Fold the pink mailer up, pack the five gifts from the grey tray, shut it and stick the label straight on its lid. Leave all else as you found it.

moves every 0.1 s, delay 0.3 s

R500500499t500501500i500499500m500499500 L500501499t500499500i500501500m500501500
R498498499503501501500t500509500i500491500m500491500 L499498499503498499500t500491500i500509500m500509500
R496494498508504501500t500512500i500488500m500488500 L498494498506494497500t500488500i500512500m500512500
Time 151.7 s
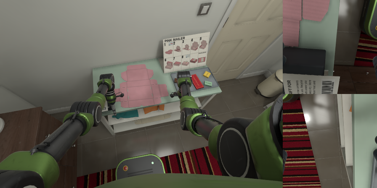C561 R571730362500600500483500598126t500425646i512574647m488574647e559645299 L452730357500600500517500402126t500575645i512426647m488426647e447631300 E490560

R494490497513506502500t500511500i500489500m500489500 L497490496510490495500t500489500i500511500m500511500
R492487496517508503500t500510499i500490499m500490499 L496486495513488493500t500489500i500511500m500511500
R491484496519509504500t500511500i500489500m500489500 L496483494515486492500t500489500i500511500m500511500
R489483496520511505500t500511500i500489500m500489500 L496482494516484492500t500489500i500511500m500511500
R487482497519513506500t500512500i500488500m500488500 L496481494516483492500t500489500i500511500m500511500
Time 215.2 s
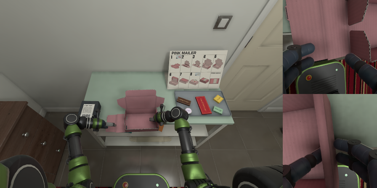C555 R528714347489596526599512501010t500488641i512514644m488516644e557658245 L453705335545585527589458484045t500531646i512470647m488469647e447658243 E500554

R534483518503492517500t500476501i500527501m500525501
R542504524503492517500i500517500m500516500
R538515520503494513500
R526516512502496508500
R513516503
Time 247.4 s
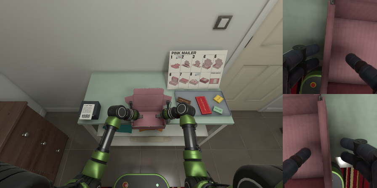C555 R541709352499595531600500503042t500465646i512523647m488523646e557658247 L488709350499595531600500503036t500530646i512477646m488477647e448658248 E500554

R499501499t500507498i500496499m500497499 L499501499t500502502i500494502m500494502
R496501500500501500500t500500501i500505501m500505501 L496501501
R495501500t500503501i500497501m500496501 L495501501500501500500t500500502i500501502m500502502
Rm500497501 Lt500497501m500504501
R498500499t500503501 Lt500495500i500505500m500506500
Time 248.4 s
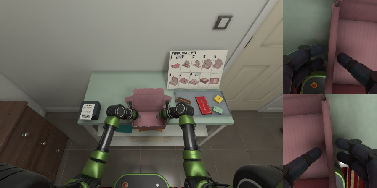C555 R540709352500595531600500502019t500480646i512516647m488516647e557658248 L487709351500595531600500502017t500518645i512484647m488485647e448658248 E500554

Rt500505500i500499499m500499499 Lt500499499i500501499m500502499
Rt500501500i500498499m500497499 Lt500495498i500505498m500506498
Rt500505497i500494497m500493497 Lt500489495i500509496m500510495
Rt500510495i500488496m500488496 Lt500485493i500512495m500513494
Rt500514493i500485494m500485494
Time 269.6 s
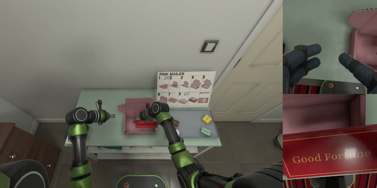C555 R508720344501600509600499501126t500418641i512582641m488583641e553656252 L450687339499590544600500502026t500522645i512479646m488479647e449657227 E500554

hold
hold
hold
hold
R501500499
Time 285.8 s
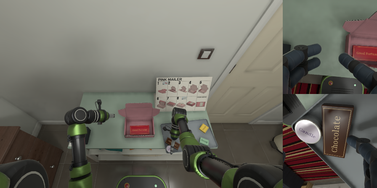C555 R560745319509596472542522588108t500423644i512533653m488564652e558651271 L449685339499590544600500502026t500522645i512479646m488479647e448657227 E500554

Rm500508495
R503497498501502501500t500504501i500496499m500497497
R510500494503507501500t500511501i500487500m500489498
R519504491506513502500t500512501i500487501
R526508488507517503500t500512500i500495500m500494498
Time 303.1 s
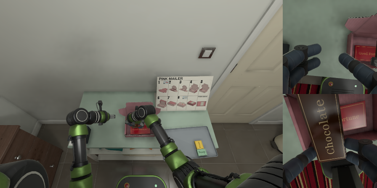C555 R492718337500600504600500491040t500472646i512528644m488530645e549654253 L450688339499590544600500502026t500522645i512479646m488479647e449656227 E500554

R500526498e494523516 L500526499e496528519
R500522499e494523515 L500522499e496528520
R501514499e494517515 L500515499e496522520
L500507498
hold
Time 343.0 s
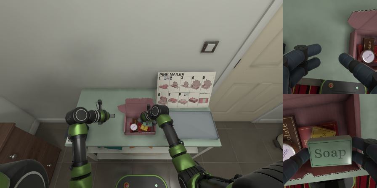C555 R510722344505599512600496496057t500464645i512537647m488537647e553656249 L450686339499590544600500502026t500522645i512479646m488479647e449657227 E500554

hold
hold
hold
R501501499
R502502499
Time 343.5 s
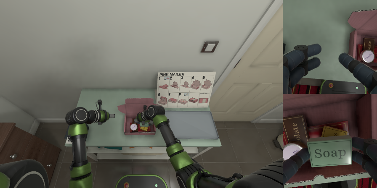C555 R507723344504599512600496496057t500464645i512537647m488537647e552656251 L450686339499590544600500502026t500522645i512479646m488479647e449657227 E500554

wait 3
R500500498
hold
R500502498
R500513499
R500525500
R500528500
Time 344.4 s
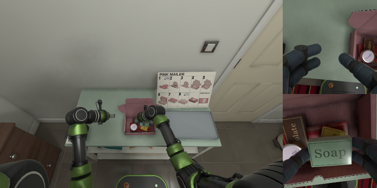C555 R507724344504599512600496496057t500464645i512537647m488537647e552656251 L450686339499590544600500502026t500522645i512479646m488479647e449657227 E500554

R500523500
R500514499
Rt500512498i500490498m500490498
Rt500504500i500497500m500496500
Rt500499500i500501500m500501500
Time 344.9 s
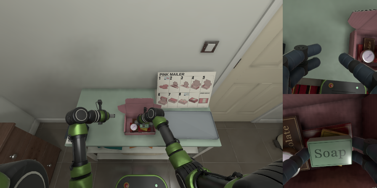C555 R507732345504599512600496496057t500464645i512537647m488537647e551656253 L450686339499590544600500502026t500522645i512479646m488479647e449657227 E500554

Rt500498500i500502500m500502500
Rt500497500i500503500m500503500
Rt500497500i500503500m500503500
hold
Rt500497500i500501500m500501500
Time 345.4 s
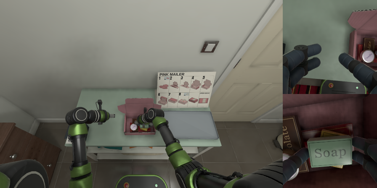C555 R507733345504599512600497496061t500462645i512540647m488539647e551656254 L450686339499590544600500502026t500522645i512479646m488479647e449657227 E500554

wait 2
R501480497
R504462495t500505501i500496500m500496500
R516452494503502500500i500495500m500495500
R530457493505505500500i500495500m500495500
R545470493506507500500t500503500
R554480494507508500500t500510498i500492499m500492499
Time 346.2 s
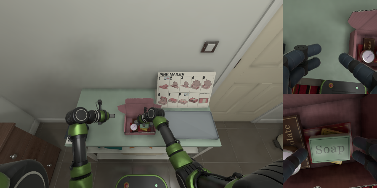C555 R508728344504599512600497496066t500458645i512541647m488541647e552656252 L450686339499590544600500502026t500522645i512479646m488479647e449657227 E500554

R560487495508509500500t500500499i500499500m500499500
R561490495509509500500t500498500
R561490495509510500500
R558491495509509500500
R541494496506507499500
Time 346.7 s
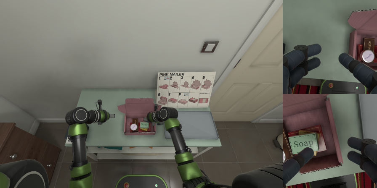C555 R525715342505598520599498487048t500468645i512533646m488533646e557657240 L450686339499590544600500502026t500522645i512479646m488479647e449657228 E500554

R522497497
R507500498501501499500
hold
R500501499
hold
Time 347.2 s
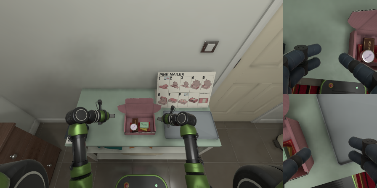C555 R545711341507595530597500476055t500463645i512536647m488535647e557657230 L450686339499590544600500502026t500522645i512479646m488479647e449657228 E500554

R500499501501496499500 L501505502500504501500t500510500i500491500m500491500
R500496506502489499500 L502514510500511502500t500515500i500485500m500485500
R500494511502482499500 L503522517499518503500
R500493515502478498500 L503527522499522504500t500508500
R501493515502477498500 L503528523499523504500
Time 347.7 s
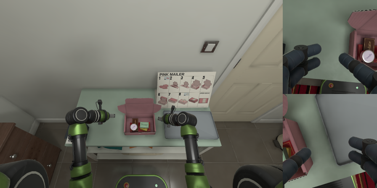C555 R545711341507595530597500477055t500463645i512536647m488535647e557657230 L450686339499590544600500501029t500523645i512478646m488478647e449657228 E500554

R501492515502477498500 L503528523499523504500
R501492514502477498500 L504527523499523504500
R500492513502477498500 L504524525499523504500
R500492514502477498500 L508518531499523504500
R501492515502477498500 L513510540498523504500
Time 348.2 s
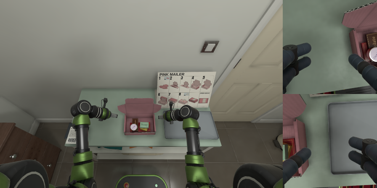C555 R546708347500594535600498506055t500463645i512536647m488535647e558657238 L451697348507591542596505472056t500537645i512464646m488464647e446657241 E500554

R500493518502477498500 L525504539499522504500
R499494522502477498500 L542502527499520503500
R494495527502477498500 L545502512500516502500
R489495532502477498500 L533501502
R475497528502478498500 L514500498
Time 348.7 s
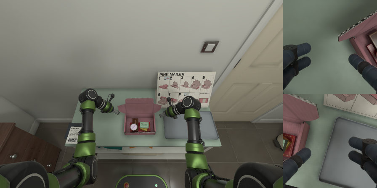C555 R545705354491593536592494538055t500463645i512536647m488535647e559656250 L456703362515592536581510442056t500537645i512464646m488464647e444654262 E500554

R458500518501480497500
R455502507501484497500 L499500498500500500500
R467502501
hold
hold
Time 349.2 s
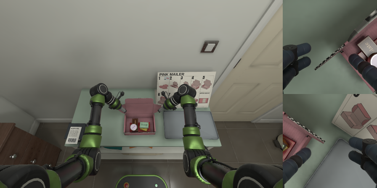C555 R538703366482592534575490565056t500463645i512536647m488535647e558652267 L467704365518592534572511431056t500537645i512464646m488464647e446652267 E500554

hold
hold
Rt500504500i500496500m500496500 L500501499t500496500i500504500m500504500
Rt500505500i500495500m500495500 Lt500490500i500505500m500510500
Rt500505500i500495500m500495500 Lt500495500m500505500
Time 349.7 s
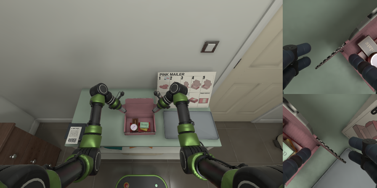C555 R530704366481592533569488571056t500463645i512536647m488535647e556651269 L467704365518593534572511431056t500537645i512464646m488464647e446652267 E500554

Rt500505500i500495500m500495500 Lt500495500i500505500m500505500
Rt500505500i500495500m500495500 Lt500497500i500505500m500504500
Rt500501500i500499500m500499500
Rt500508498i500493499m500494499 Lt500497500
Rt500502500i500497500m500498500 Lt500490497i500507498m500508498
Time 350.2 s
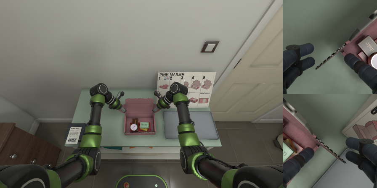C555 R530704366481592533569488571045t500468646i512531647m488530647e556651269 L468704365518593534572511431044t500530645i512469646m488470647e446652267 E500554

Rt500508499i500494499m500494499 Lt500497500i500502500m500503500
Rt500499501i500501500m500500501 Lt500502500m500499500
R500500498t500502500i500497500m500497500 Lt500500502i500501501m500502501
Rt500504500i500496500m500496500 L500500498t500497501i500504501m500504501
R500500497t500509500i500492500m500491500 L500500497t500492500i500508500m500509500
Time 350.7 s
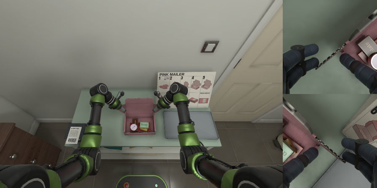C555 R530704366481592533569488571034t500475645i512525646m488525646e556651269 L467704365518593534572511431028t500522644i512476645m488477646e446652267 E500554

R500500495t500502500i500499500m500498500 L500500495t500498499i500502499m500502499
R500500494t500507497i500495498m500494498 L501500494t500490497i500508498m500508497
R499500493t500513493i500490496m500489495 L501500493t500483493i500513496m500514495
R499500493t500522489i500483493m500481492 L502500493t500475488i500520493m500521492
R499499492t500516492i500487495m500485494 L501500492t500481491i500515494m500518493
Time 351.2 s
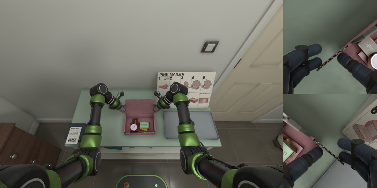C555 R530704366481592533569488571021t500481645i512519646m488520647e556652268 L467704365518593534572511431021t500519645i512480646m488482647e446652267 E500554

R499499492t500508498i500492498m500487496 L501499492i500510496m500519492
R499499493t500508497i500495499m500484494 L501499493m500519491
R499500494t500511496i500494498m500482493 L501500495t500486494i500509497m500522491
Rt500512494i500493497m500481492 Li500509496
Rt500514494i500490496m500480492 Lt500485493i500510496
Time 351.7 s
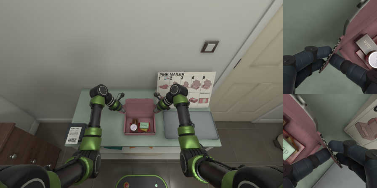C555 R530703363481592533569488571000t500493639i512506641m488514644e556652266 L468704363518593534572511431000t500507640i512495641m488487645e446653265 E500554

Lt500484492i500511495
Ri500489495
Rt500515493i500488494m500480491 Li500512494m500521490
hold
R499500497500504501500i500487494 L501500497500497499500
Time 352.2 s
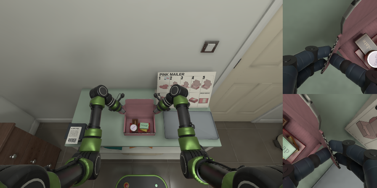C555 R530703362481592533569488571000t500494641i512506642m488512645e556653265 L468704362518593534572511431000t500507641i512495642m488489645e447653264 E500554

R499500494500511502500 L502500496500492498500
R498500491500518503500 L503500495500486497500
R497500490500521503500 L503500493500482497500
R496500490500521504500i500486493m500479491 L504500493500480497500
R496500492500520504500 L504500492500480497500
R495500493500520504500 L505500493501480496500
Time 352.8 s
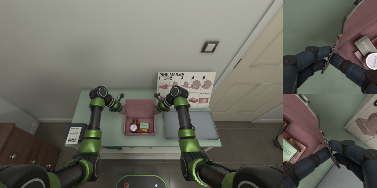C555 R530703361483592535576490565000t500494641i512505643m488512645e556654262 L468704361517592535577510436000t500507641i512495642m488489645e447654262 E500554

R495500493500520503500 L505500493501479496500t500484492i500513493
R494500494501521503500t500516492i500486492 L506500494501479496500
R494500493501521504500 L506500494500479497500
R493500494501521504500 L507500494500480497500
R493500494501520504500i500485491 L507500494501480496500
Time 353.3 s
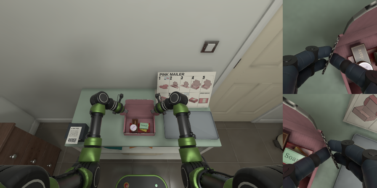C555 R528703359490592538592494540000t500493642i512505643m488511645e556656254 L470703359510592538592506461000t500507642i512495643m488490645e447656254 E500554

R493501495501520503500 L507500495501480496500
R492501496501520504500 L507500496501480496500t500483492i500514492m500519491
R492501497501520504500 L508500496501480497500
R492501497500520504500 L508500497501480497500
R492500497500520503500t500517491i500484490m500483492 L509500498501480497500
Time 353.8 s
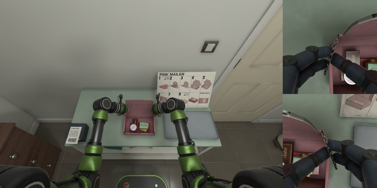C555 R526703357497591541599498511000t500493642i512505643m488510645e556657246 L472703358503592540599502489000t500508642i512495643m488491644e448657246 E500554

R491501498500520503500 L509500498500480496500
R492501498501516503500 L508500499501484497500
R495500499501510502500 L505500499501490498500i500516491m500517492
hold
R499500499 L501500498
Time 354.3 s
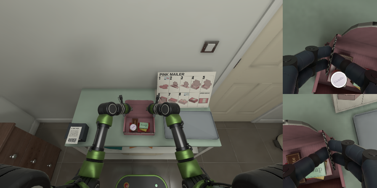C555 R523703357505592540598502482000t500493642i512505643m488509645e556657242 L475703357495592540598498518000t500508643i512495643m488492644e448657242 E500554

Ri500482489m500484493
hold
R499501497502499500500 L501501497501500500500
R499503492506499501500 L501502492506501499500
R499505486512498502500 L500505486511502498500i500517490m500516493
R499506481516498503500 L500507481516502497500
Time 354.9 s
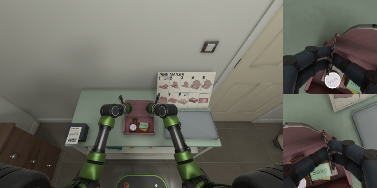C555 R522703357507592540596504473000t500493642i512505643m488509645e556657241 L476703357493591540596496527000t500508643i512495643m488493644e448657240 E500554

R499507479518498503500t500517492m500485494 L500508479518503496500
R499508480519497503500 L500509479519503496500
R500510481519497503500 L500511481519503496500
R500512482519497502500 L500512482519503497500
R500513482519497502500i500481488 L500513482519503497500
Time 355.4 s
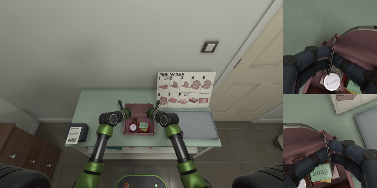C555 R522704353504585553596511475000t500492642i512505643m488508645e559657231 L476704353496585553596489525000t500508643i512495643m488493645e446657229 E500554

R499513482519497502500 L500514482519503497500
R499514482519497502500 L500515483519503497500i500518489m500514493
R499515483519496502500 L500516484519503498500
R500516485519496502500 L500517484519504498500
R500516486519496501500 L500517486519504498500
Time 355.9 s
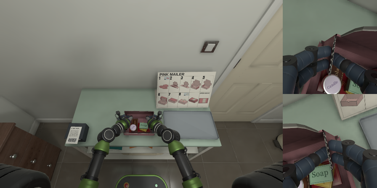C555 R522708346499568573596520483000t500492643i512505643m488508645e563655217 L476708347503568573596478517000t500508643i512495643m488493644e443655216 E500554

R500517487519497501500m500487494 L500518486519504498500
R499517488519496501500 L500518487519504498500
R499517489520496502500 L500518488519504498500
R499517490520496501500 L500518490519504498500
R500516491519497501500 L500517491518504498500
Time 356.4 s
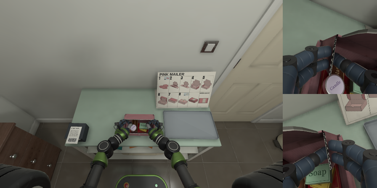C555 R522713341493547588597525494000t500492643i512505642m488508645e565654212 L476714342508546588596472506000t500508643i512495642m488493644e443654212 E500554

R500511494514498501500 L500512494514502499500
L500507496
hold
hold
hold
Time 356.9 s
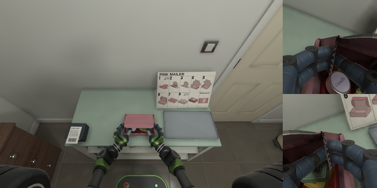C555 R522720338489524596596527505000t500492643i512505642m488508645e563655218 L476720338514523596595469494000t500509643i512495642m488493644e445655218 E500554

Lt500486493i500513492m500510495
Lt500495498i500505498m500504499
Lt500501500i500499500m500499500
Lt500502500i500498500m500498500
Lt500502500i500498500m500498500
Rt500518490i500481488m500488495
L500499496499501500500t500501500
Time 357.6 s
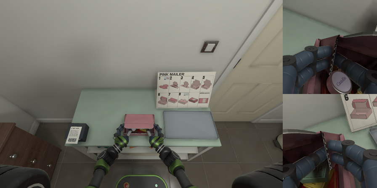C555 R522720338488521597596528506000t500492643i512505642m488508645e562655218 L476721338513521597595470493000t500510644i512494642m488492645e445656219 E500554

L497495480492501500500
L491489464485500500500
L474485464481499500500m500501499
L458484477480498501500i500501500
L457483495479497504500t500501500i500500501m500499499
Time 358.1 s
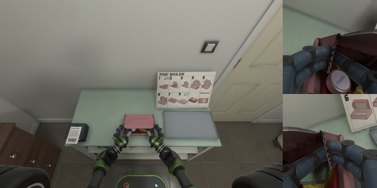C555 R522720337488521597596528506000t500492643i512504642m488508645e562655218 L475720335514525596595469494004t500512644i512492642m488489645e445655216 E500554

L467482505478495506500t500503501i500496502m500496501
L480478510477493507500t500504501i500494503
L487476511478491508500i500494503m500496502
L491474511478491508500t500503501i500495502
L492474511478491508500m500498501
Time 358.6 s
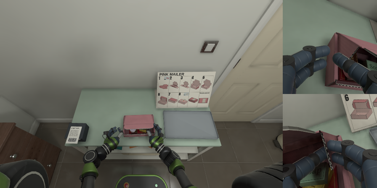C555 R522720338488521597596528506000t500492643i512504642m488508645e562655219 L462713329510553584596473506007t500513644i512491644m488488645e454650202 E500554

L492475511478491508500i500498501
L492476512478491508500
L492477512478491508500
L494478513477492508500t500505500i500495500m500495500
L504483516477492508500t500513500i500487500m500487500
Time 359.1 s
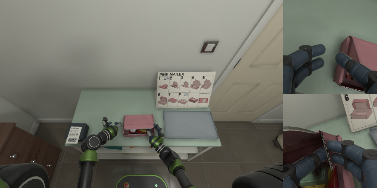C555 R522720338488521597596527506000t500492643i512504642m488508645e562655219 L458703334493577564597489523015t500517645i512485646m488485646e449651203 E500554

L517489521478492508500t500521500i500479500m500479500
L535498526479491508500t500525500i500474500m500474500
L549505531480492508500t500527500i500472500m500472500
L558509533480492507500t500528500i500472500m500472500
L562511534480493507500t500523500i500477500m500477500
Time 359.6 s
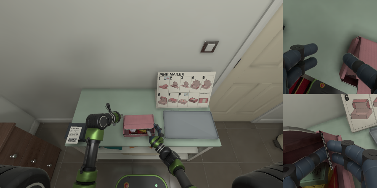C555 R522720338488521597596527506000t500492643i512504642m488508645e563655218 L459696341478591535593510534045t500532646i512470647m488470647e446656223 E500554

L562511534480493506500i500486499
L561512534481493506500m500493499
L556519531483494506500
L548528525486496506500
L531544515490499505500
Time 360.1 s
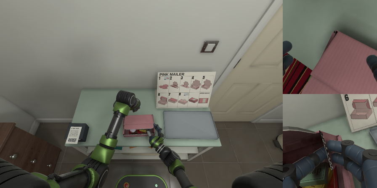C555 R522720337488521597596527506000t500492643i512504642m488508645e562655218 L482700354465594505587531539113t500566646i512436647m488436647e454655257 E500554

L515554505495502503500
L502554497498504501500
L498543494
L497526494501503499500
L498512496
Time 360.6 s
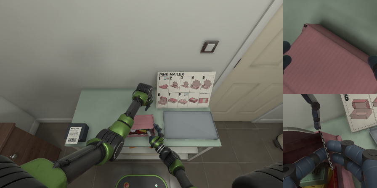C555 R521720337488521597596528506000t500492643i512504641m488509645e562655217 L497715363457589487582545535115t500567646i512435647m488434646e469643282 E500554

hold
hold
hold
hold
hold
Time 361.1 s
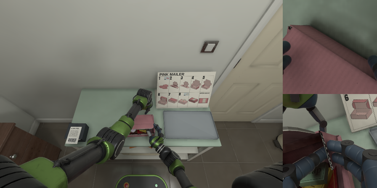C555 R522720337488521597596528506000t500492643i512504641m488509645e562655218 L497724362457589489583544533115t500567646i512435647m488434646e470642283 E500554

Rt500519489m500488496
L499499498
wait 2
L495500494500499500500t500498501i500502501m500502501
L493500490500497500500t500491502i500508502m500508502
L492502489500497499500t500497501i500503501m500503501
Rt500515492i500486491m500491496 L495502492501498498500t500490501i500508501m500508501
Rt500505498i500495497m500497499 Lt500503499i500497499m500498499
Rt500499500i500501500m500501500 Lt500496500i500502500m500503500
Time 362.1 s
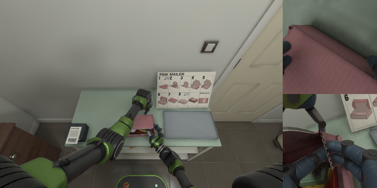C555 R522720337488521597596528506000t500492643i512504641m488509646e562655218 L496724361457590488583544533111t500565647i512437647m488436647e469643282 E500554

Rt500498500i500502500m500502500 L499501496t500506498i500495499m500498499
Rt500497500i500503500m500503500 Li500497499m500498499
hold
Ri500501500
Ri500499500
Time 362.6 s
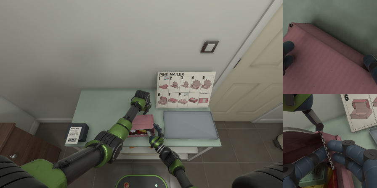C555 R522720337488521597596528506001t500490644i512506642m488511646e562655218 L495725360458590488583543535104t500560647i512440648m488438647e467644280 E500554

R498500497
R499498488497500499500m500499500 L499500498
R499495477493500499500 Lm500501501
R500493468489500499500m500498499
R501492467488500500500
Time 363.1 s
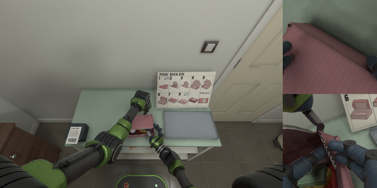C555 R522720337488521597596528506005t500488644i512507642m488514646e562655218 L495725359459590488583543535111t500565645i512437647m488436646e467644280 E500554

R513493476489500500500i500501500m500500499 Lm500502501
R525494487491500500500t500497501i500505503m500502501 L499500497501499499500m500502501
R535495496491500499500t500496501i500507503m500503501 L499502496501498497500m500503500
R536496499490500499500t500492501i500511503m500507501 L498503495502496495500
R527495500486499497500i500509502 L498504494503495493500
